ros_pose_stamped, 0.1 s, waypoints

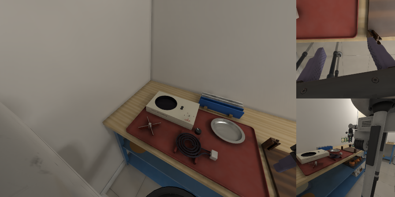R 549 -285 203, 0 0 -100, 20 -98 0, 74. Base. Camera 244 43 566, 67 39 -63, 50 -87 0
pose: {position: {x: 0.5491, y: -0.2855, z: 0.2033}, orientation: {x: -0.995, y: -0.099, z: 0.001, w: 0.000}}
gripper: {position: 0.0743}
base: {forward: 0.0000, left: 0.0000, turn_left: 0.000}

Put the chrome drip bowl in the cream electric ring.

pose: {position: {x: 0.5924, y: -0.2491, z: 0.1744}, orientation: {x: -0.980, y: -0.200, z: 0.001, w: 0.000}}
gripper: {position: 0.0401}
base: {forward: -0.0006, left: -0.0004, turn_left: 0.000}
